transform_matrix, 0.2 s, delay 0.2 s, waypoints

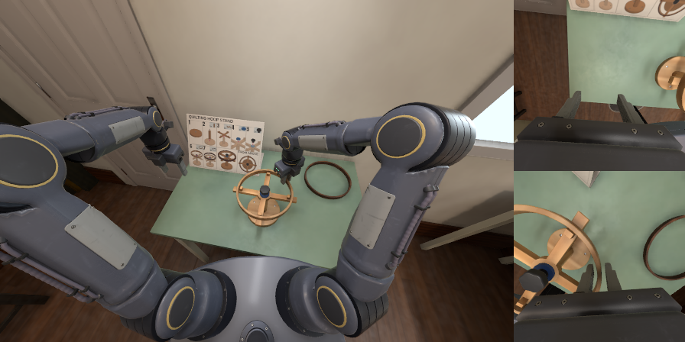R 460 -133 178, 0 0 -100, 53 -85 0, 21. L 452 295 261, 0 0 -100, -20 -98 0, 67. Base. Camera 48 -1 763, 62 -2 -79, -2 -100 0
right matrix: 0.849 0.528 0.001 0.460 0.528 -0.849 0.005 -0.133 0.003 -0.003 -1.000 0.178; gripper: 0.021
left matrix: 0.979 -0.203 -0.003 0.452 -0.203 -0.979 -0.004 0.295 -0.002 0.005 -1.000 0.261; gripper: 0.067
base: 0.000 0.000 0.000

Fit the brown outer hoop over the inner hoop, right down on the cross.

right matrix: 0.844 0.536 -0.001 0.460 0.536 -0.844 0.003 -0.138 0.001 -0.003 -1.000 0.198
left matrix: 0.979 -0.202 -0.003 0.452 -0.202 -0.979 -0.005 0.295 -0.002 0.005 -1.000 0.261
base: 0.001 0.000 -0.001
